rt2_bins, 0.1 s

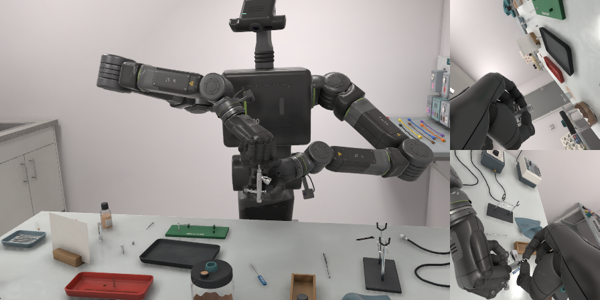R 445 -40 216, 5 3 -100, 62 78 5, 0, tips 16 36 106, 19 54 107, 7 45 63, -10 42 56, -22 41 51. L 450 -47 151, 92 -34 -22, 35 94 0, 0, tips 18 -35 106, 19 -55 108, 7 -45 62, -11 -43 55, -23 -42 51. Base. Camera 1377 -72 502, -97 -5 -24, -4 100 -4

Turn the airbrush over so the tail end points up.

0 128 128 128 128 128 128 251 128 128 128 128 129 128 128 128 128 128 128 128 128 128 128 128 128 128 128 128 128 255 128 128 128 128 128 128 128 128 128 128 128 128 128 128 128 128 128 128
